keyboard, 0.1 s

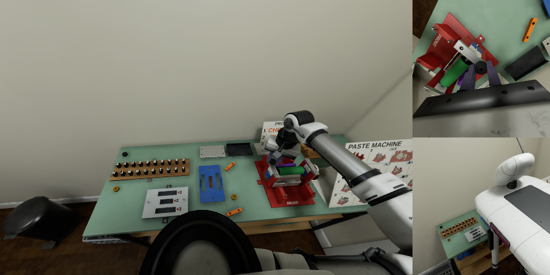R 291 508 334, 0 100 0, -88 0 47, 25. Base. Camera 657, 0 73 68, 100 0 0

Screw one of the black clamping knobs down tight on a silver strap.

> e12 x10
